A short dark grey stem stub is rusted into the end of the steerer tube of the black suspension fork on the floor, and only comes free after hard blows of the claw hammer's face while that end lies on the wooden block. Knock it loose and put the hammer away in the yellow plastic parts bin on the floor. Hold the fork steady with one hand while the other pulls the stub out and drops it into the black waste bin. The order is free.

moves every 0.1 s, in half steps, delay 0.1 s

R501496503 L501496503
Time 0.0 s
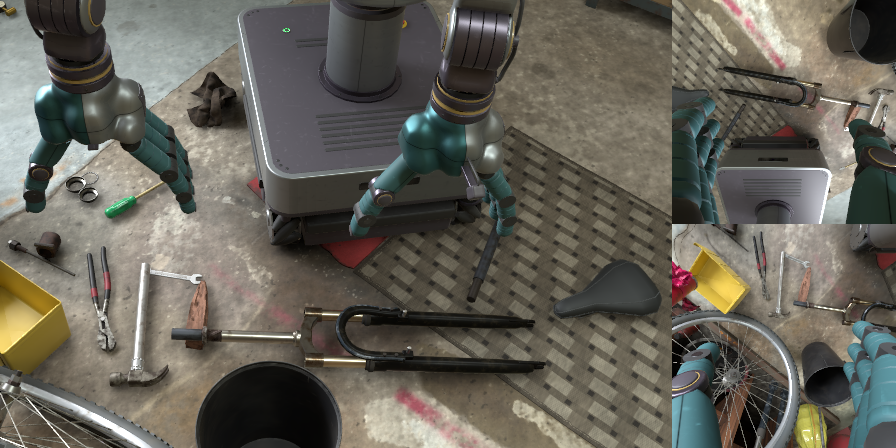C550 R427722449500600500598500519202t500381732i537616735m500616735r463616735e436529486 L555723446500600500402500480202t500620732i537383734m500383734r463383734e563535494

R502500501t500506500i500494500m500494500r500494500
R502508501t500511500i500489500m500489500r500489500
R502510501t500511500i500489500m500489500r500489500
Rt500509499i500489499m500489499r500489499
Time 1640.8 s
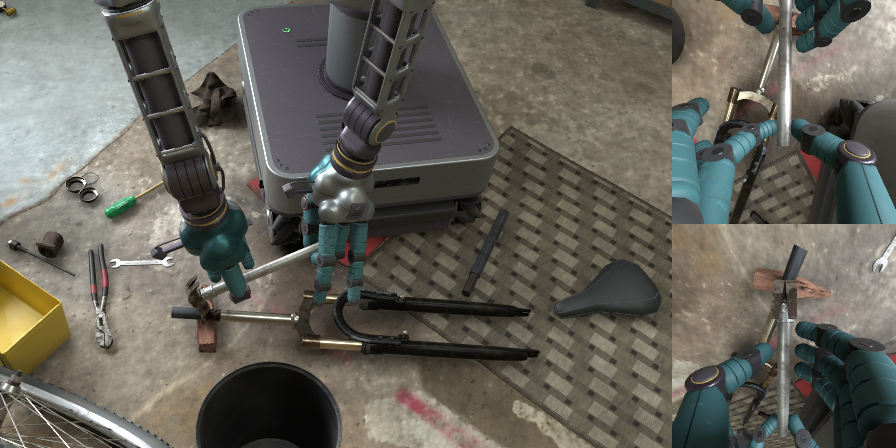C550 R470811472518598509463498593034t500467732i537530734m500530734r463530735e436621501 L511802489476597490464500593014t500523731i537376732m500481734r463365729e547608506

R499502502498502495500
hold
R501498503
hold
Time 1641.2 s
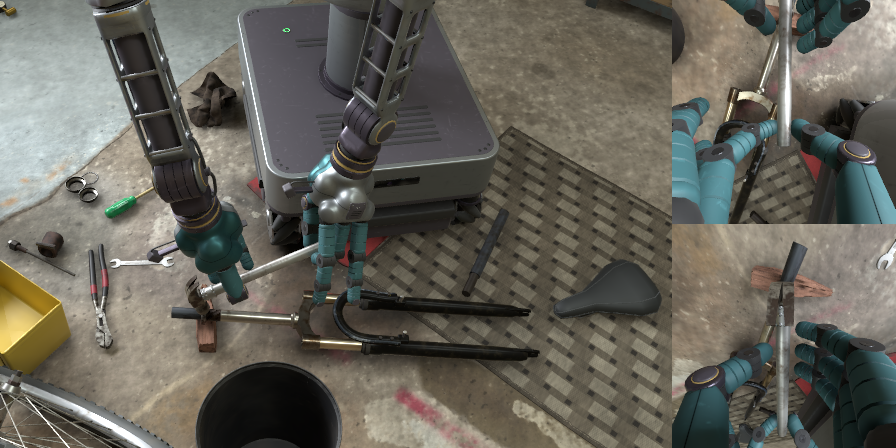C550 R470812472522597509463499593034t500467732i537530734m500530734r463530735e432626506 L511802489476597490464500593014t500523731i537376732m500481734r463365729e547608506

Rt500505500i500496500m500497500r500495500
Ri500495500m500496500
Rt500505500r500495500
Rt500505500i500495500m500496500r500495500
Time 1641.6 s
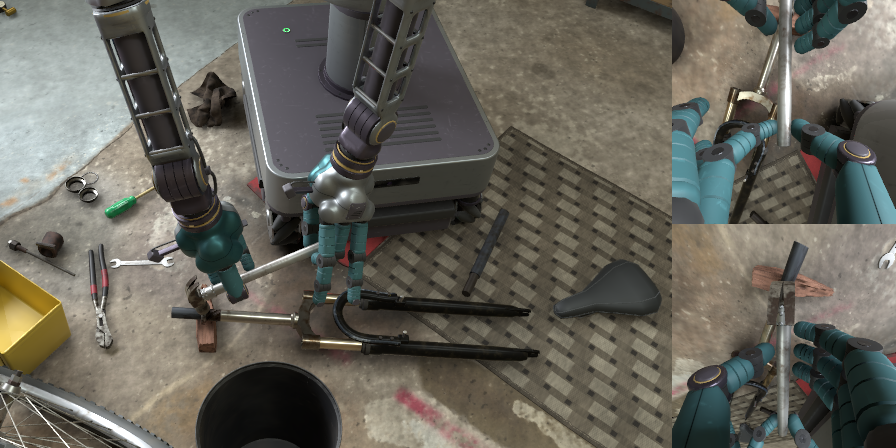C550 R470812472522597509463500593028t500471732i537526734m500527734r463526735e432625506 L511802489476597490464500593014t500523731i537376732m500481734r463365729e547608506

Rt500505500i500495500m500496500r500495500
Rt500505500i500495500m500496500r500495500
Rt500500499i500499500m500496500r500495500
Rm500496501r500499500
Rt500500499m500496500
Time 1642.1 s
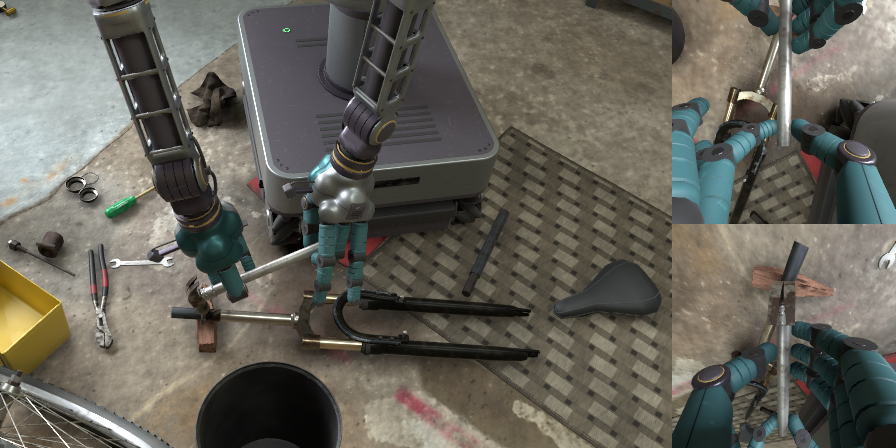C550 R470812472522597509463500593020t500474732i537522735m500522734r463520735e432625506 L511802489476597490464500593014t500523731i537376732m500481734r463365729e547608506

Rt500503499i500498500m500500499r500498499
Rt500511497i500495498m500497498r500494498
Rt500517494i500491497m500494497r500490497
Rt500520492i500490496m500491497r500489496
Rt500518493r500489496
Ri500490496r500489496
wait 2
R500488500498500504500
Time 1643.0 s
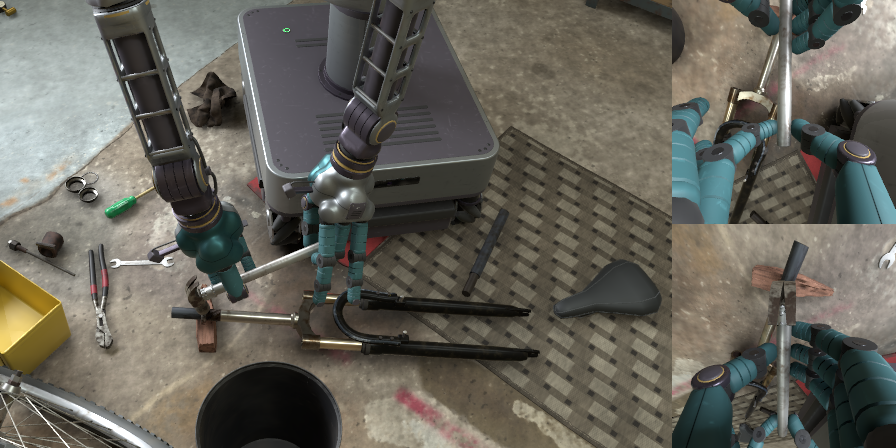C550 R470812472522597509463500593016t500476731i537521734m500520734r463519735e432626506 L511802489476597490464500593014t500523731i537376732m500481734r463365729e547608506

R500482500495500507500
R500474500493500512500
R501468503492500514500
R501464503493500517500
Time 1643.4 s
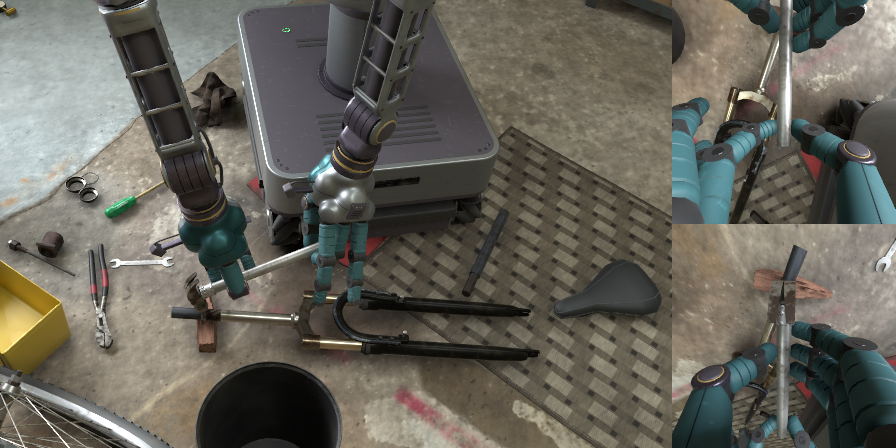C550 R470810472517598505464502593016t500476731i537521734m500520734r463519735e435620501 L511802489476597490464500593014t500523731i537376732m500481734r463365729e547608506

R503468508495500517500
R506468507496500516500
R502468505498500516500
R504470506498498514500e649476457
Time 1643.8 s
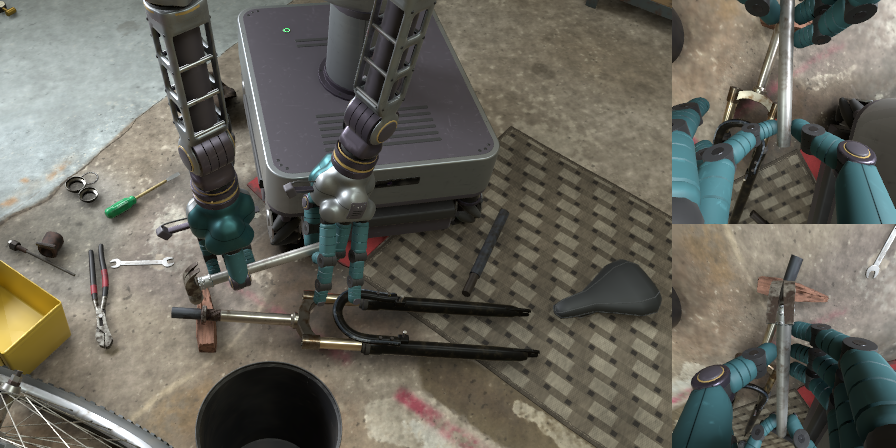C550 R470805473508600499465504593016t500476731i537521734m500520734r463519735e456608485 L511802490476597491464500593014t500523731i537376732m500481734r463365729e548608506

R503472503498498516500e657488471
R501470503495498517500e667494484 L497498501
R502464501492500519500e670500496
R502464501492498519500e659502509
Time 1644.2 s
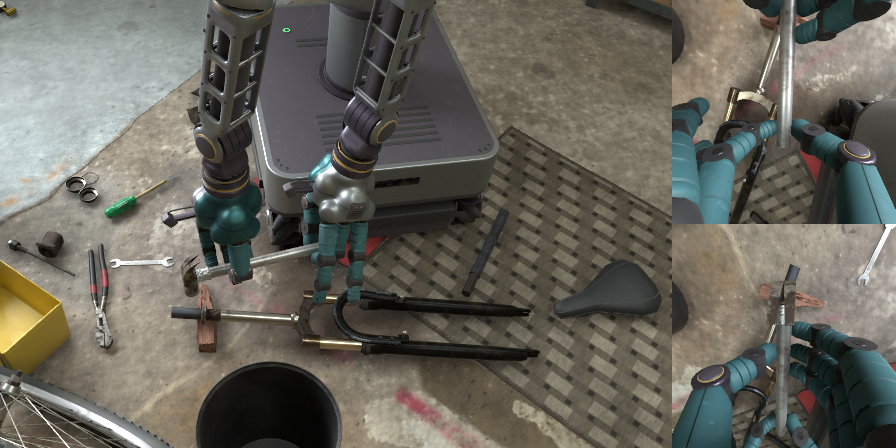C550 R470800473500600495464505593016t500475732i537521734m500520734r463519735e486604478 L511802490476597491464500593014t500523731i537376732m500481733r463365729e548608506

R503472499496498516500e616506513 L500496500
R500482500497498512500e561508510
Re528506505
hold
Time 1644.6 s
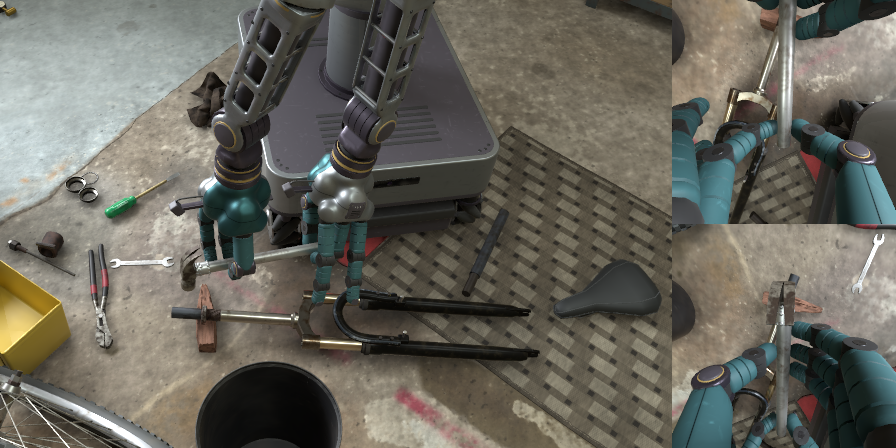C550 R470797472492599492464505593016t500475732i537521734m500520734r463519735e508604480 L511802490476597490464500593013t500523731i537376732m500481733r463365729e547608506

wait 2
Lt500485494m500524490
Lt500493498m500511496r500497498
Lt500501500m500500501r500499500
Lt500501500m500499500
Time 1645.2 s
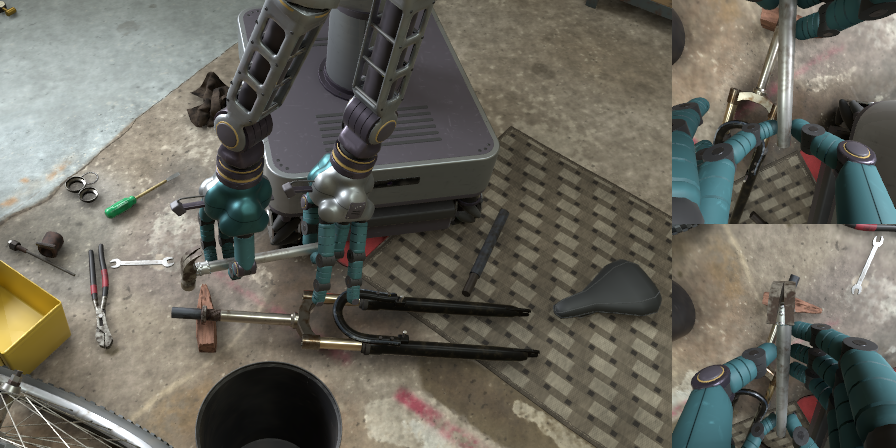C550 R470797472492599492463505593016t500475732i537521734m500520734r463519735e510604480 L511802489476597490464500593014t500523731i537376732m500481734r463366729e547608506

Lt500502500m500499500
Lm500498499
Lt500504500i500493497m500494500r500494497
Li500489495r500492495
